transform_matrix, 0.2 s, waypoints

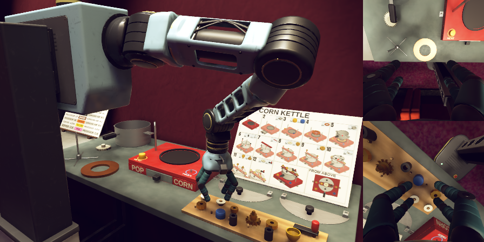R 262 -304 904, 0 1 -100, -64 77 1, 40, tips 18 -28 131, 19 28 131, -19 28 131, -19 -28 131. L 323 280 1153, 0 0 -100, -1 -100 0, 85, tips 19 51 131, 19 -51 131, -19 -50 131, -19 50 131. Base. Camera -364 -626 1301, 79 56 -25, 57 -82 -1
right matrix: -0.771 -0.637 -0.003 0.262 -0.637 0.771 0.008 -0.304 -0.003 0.008 -1.000 0.904; gripper: 0.040; thumb: 0.018 -0.028 0.131; index: 0.019 0.028 0.131; middle: -0.019 0.028 0.131; ring: -0.019 -0.028 0.131
left matrix: 1.000 -0.006 -0.002 0.323 -0.006 -1.000 0.000 0.280 -0.002 0.000 -1.000 1.153; gripper: 0.085; thumb: 0.019 0.051 0.131; index: 0.019 -0.051 0.131; middle: -0.019 -0.050 0.131; ring: -0.019 0.050 0.131
base: 0.000 0.000 0.000

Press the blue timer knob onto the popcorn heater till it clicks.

right matrix: -0.316 -0.949 -0.003 0.264 -0.949 0.316 0.012 -0.301 -0.011 0.007 -1.000 0.905; middle: -0.019 0.027 0.131; ring: -0.019 -0.027 0.131
left matrix: 1.000 -0.006 -0.002 0.323 -0.006 -1.000 0.001 0.280 -0.002 -0.001 -1.000 1.153; middle: -0.019 -0.051 0.131; ring: -0.019 0.051 0.131
